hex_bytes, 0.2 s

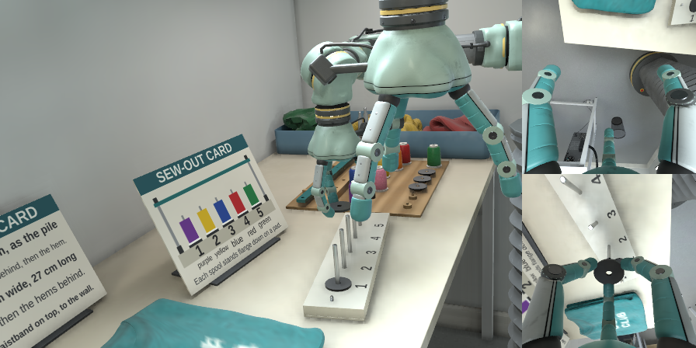R 100 357 937, 0 100 0, 26 0 -97, 39, tips 0 -28 146, 24 14 146, -24 13 147. L 135 185 523, 0 100 0, -13 0 99, 142, tips 0 82 147, 71 -41 147, -71 -41 147. Camera 506, -3 29 96, 99 11 0

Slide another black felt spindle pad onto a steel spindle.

8047FD8F5800800800D38800800800800800800800800800800800800800800800000800800800800800800800800800
